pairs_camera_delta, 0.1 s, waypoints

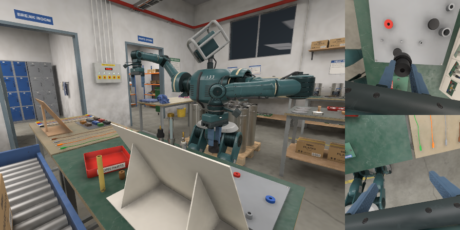R -250 -215 1199, 2 98 21, -72 -13 68, 110. L 173 110 684, 1 98 21, -81 13 -57, 31. Base. Camera 395, -2 -98 -20

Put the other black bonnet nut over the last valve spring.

R: position x=+0 y=+0 z=+0 | L: position x=-37 y=-32 z=+33 rotation rx=-0.1 ry=-7.8 rz=-1.6 grip=-11 | base forward=+0 left=+0 turn_left=+0.0
